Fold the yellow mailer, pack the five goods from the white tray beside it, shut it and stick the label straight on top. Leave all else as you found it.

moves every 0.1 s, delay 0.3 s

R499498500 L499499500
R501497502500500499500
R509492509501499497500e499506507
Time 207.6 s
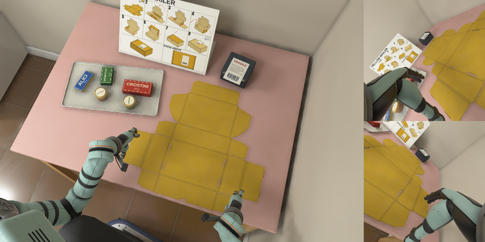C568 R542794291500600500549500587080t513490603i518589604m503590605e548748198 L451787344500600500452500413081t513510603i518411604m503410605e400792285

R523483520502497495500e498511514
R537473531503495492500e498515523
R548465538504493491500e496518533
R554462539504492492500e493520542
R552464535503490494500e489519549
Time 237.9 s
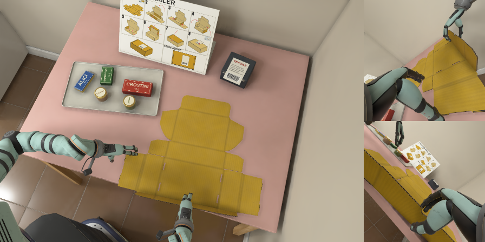C568 R502810294508594532520467592032t513513605i517559605m503559605e474806196 L441801337521598500406520474081t512510603i518412605m504410605e343786345

R487499499t499499501i500504501m500502501
R488500499m500501500
R489500498i500502500 L500499499
R492499498
hold
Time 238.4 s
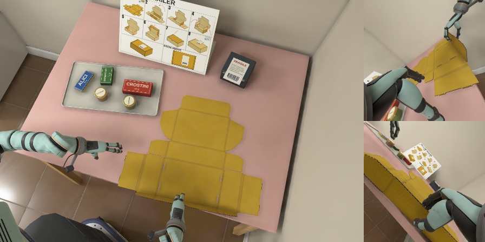C568 R495810294508594532521467592025t513520605i518557605m503558605e469809196 L429800339524597499406523475081t512510603i518412605m504410605e326784344

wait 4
R499498499
hold
hold
Lt511496501i501491496m500490498
Lt518487501m500482494
Lt517476501i502492496m500481492
Lt512466499i502492496m500482490
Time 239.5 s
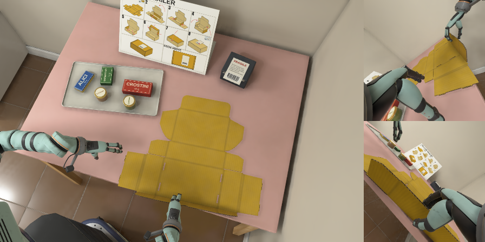C568 R493810294508594532521467592026t513520605i518558605m503558605e468810195 L429800339524597499406523475081t512510603i518412605m504410605e326784345

Lt507464494i502492496m500486492
Lt504463488i501492496m500490495
Lt501466482i501493495m500493496
Lt498470478i501493495m500494496
Lt496476478i501493495m500494495
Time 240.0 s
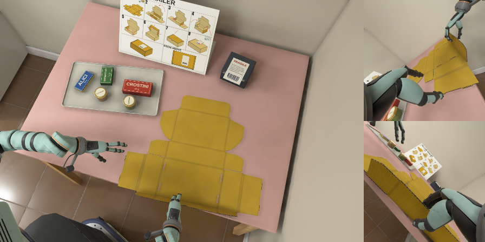C568 R493810294508594532521467592026t513520605i518558605m503558605e468810195 L429800339524597499406523475070t533476604i520402601m503384595e326784345

Lt498486484i501493495m500495496
Lt504493488i501493495m500496497
Lt508496491i500493494m500498498
Lt508496491i500494494
R501499499502499500500 Lt506496492i500494494
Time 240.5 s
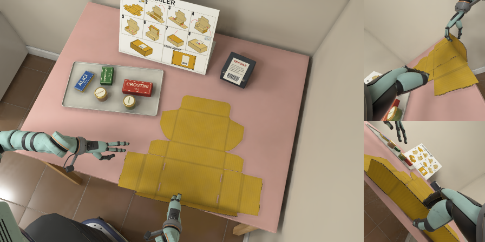C568 R493810294508594532521467592026t513520605i518558605m503558605e468810195 L429800339524597499406523475036t534432575i521394595m503373588e326784345

R503499500503499499500 Lt504497493i501494494
R503499500502499499500 Lt502498495i501494494
Lt501499497i501494494
Li501494494
Lt501499498i501494494
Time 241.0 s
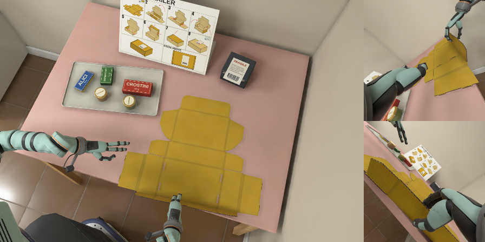C568 R493810294508594534520465592026t513520605i518558605m503558605e468810195 L429800339524597499406523475034t544426562i521387590m503371586e326784345

Rt500504500i500498500m500498500 Li500496495
Rt500506500i500496500m500495500
Rt500506500i500496500 Li500498497
Rt500506500i500496500m500495500
Rt500505500i500496500m500495500 Li501497496
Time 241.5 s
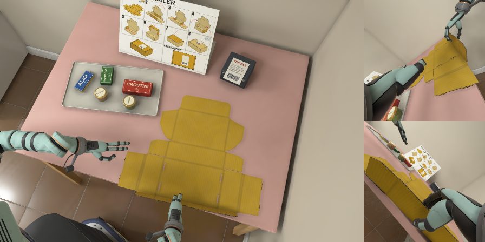C568 R494811294508593535519464591025t513520605i518558605m503558605e468810194 L429800339524597499406523475035t546424558i522381583m503371586e326784345

Rt500505500i500496500m500495500
Rt500505500i500496500m500495500
Rt500506500i500495500m500495500 Li500498497
Rt500506500i500495500m500495500
Rt500505500i500495500m500495500
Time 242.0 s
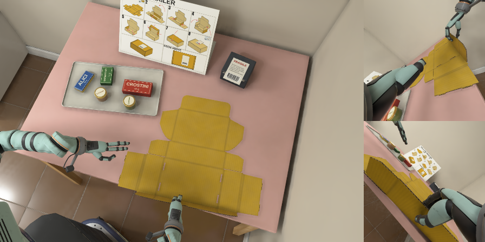C568 R494811294508593535519464591009t513529605i518552605m503550605e468810194 L429800339524597499406523475035t546424557i523380583m503371586e326784345

Rt500501499i500495500m500500499
Rt500509497i500495499m500497498
Rt502523490i499488494m501492496
Rt504535481i498481489m501488494
Rt505537477i498478487m501487493
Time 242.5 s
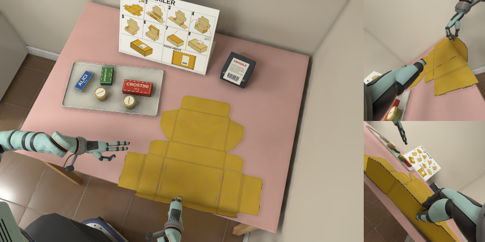C568 R494810294508593535519464591000t513533606i518546606m503546606e468809194 L429800339524597499406523475035t546424557i522380583m503371586e326784345

hold
hold
R499487499501500504500 L502507511499502498500
R500476499502500508500 L504516524499505497500
R501472500502500509500 L505522531499507497500
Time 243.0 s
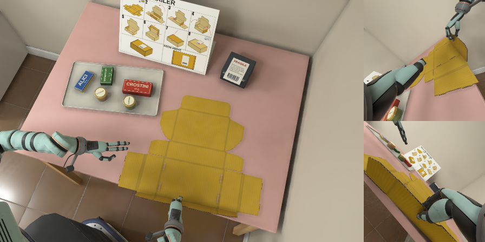C568 R494811294508593535519464591000t512536605i518545605m501545605e468810194 L429800339524597499406523475035t546424557i522380583m503371586e326784345

R501472499502500509500 L506524534499507497500
R501472499502500509500e516492507 L506524535499507496500e506502501
R500474499502500508500e514493508 L506524534499507496500e511504501
R500484499501500505500 L508524530499506496500e517506501
R500493499 L510523525500505497500e521508499
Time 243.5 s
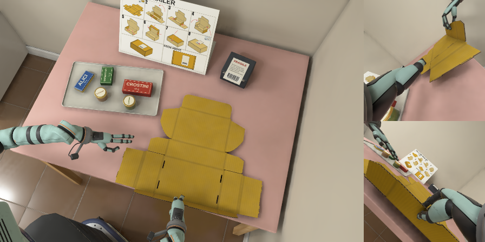C568 R494800294496593538524464590000t512536605i517545605m501545605e475806196 L431809352527596495405526484035t546424557i522380583m503371586e325783344

L513522516500503498500
L515520509
R499499499 L515520505501501500500t499500499
L516517503
L517512502
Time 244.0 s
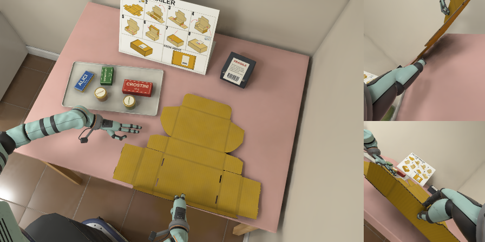C568 R494793294489591539526465590000t512536605i517545605m501545605e479803198 L437823367532594489405531493036t546424557i522380582m503371586e334787344

L518506501t499500500
L519502500t501500500
L520499499
L519499499
L519498500
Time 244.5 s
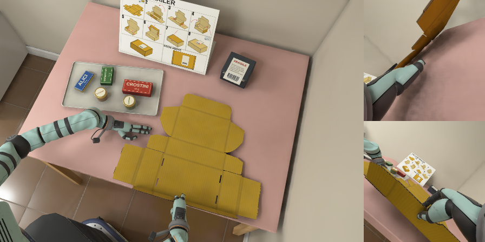C568 R494793294489591539526465590000t512536605i517545605m501545605e479804198 L446832369532594489405531494035t545423557i522380582m503371586e346790342

L519498500
L519498500
L519498500t501500501
R499500499 L517498499
R499508499500500497500 L510498499t499500500
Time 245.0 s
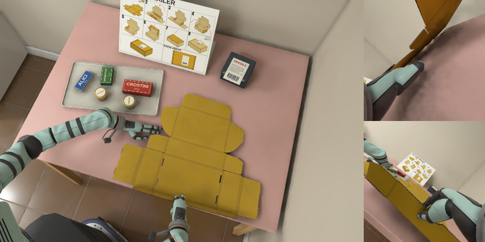C568 R494793294489591539526465590000t512536605i517545605m501545605e479804198 L458832369532594489405531494035t546423557i522380582m503371585e357789342

R498516500499500493500
R497519500498500492500t506535478i499477486m503486492
R497520500498500491500 L499498499
R498521500498500491500m502487493 Lt501500500
R499520499498500492500 Lt502500500
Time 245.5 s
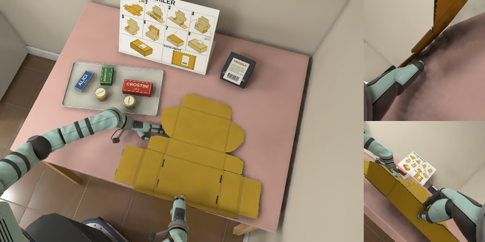C568 R494797294494592538525464590000t512536605i517545605m501545605e476805197 L465832370532594489405531494035t546423557i522379582m503371585e365788341

R499516499499500495500i499478487m499489494e486507499 Lm501500500
R498512499500500498500e489506500 Lt503500501
R499506500500500499500
Lt501499502i500499499
Lt500498502m501501502
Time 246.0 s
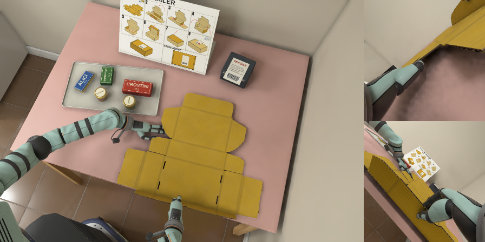C568 R494809294507593535519464591000t513536605i517545605m505545605e468809195 L465832370532594489405531494036t547423557i522379581m503371586e365788341

Lm500501502
Rt503528485i499482491m499491495 Lt501498500i500501500
Rt501510497i500494498m499497499 Lt504498499i500501500m499501501
R499499499t500499500i500501500m500501500 Lt508500497i500501500m498499498
Rt500499500i500501500 Lt512503496m498496493
